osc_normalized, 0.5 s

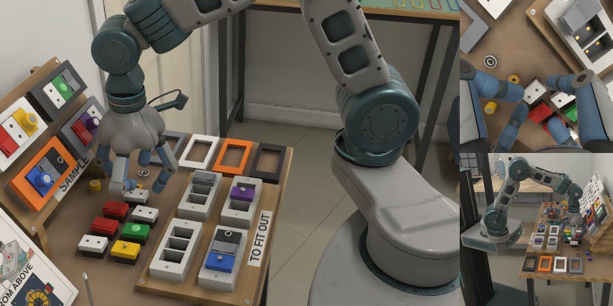R 520 83 905, 0 0 -100, -35 94 0, 48, tips 0 -33 129, 33 0 158, 0 34 127, -31 0 157. Base. Camera 37 584 1453, 41 -70 -58, -86 -51 0

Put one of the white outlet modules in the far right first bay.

[0.013, 0.002, 0.001, 0.000, 0.000, 0.000, 0.40, 0.000, 0.000, 0.000, 0.000, 0.000, 0.000, 0.000, 0.000, 0.000, -0.007, 0.000, -0.002, 0.000, 0.000, 0.000]
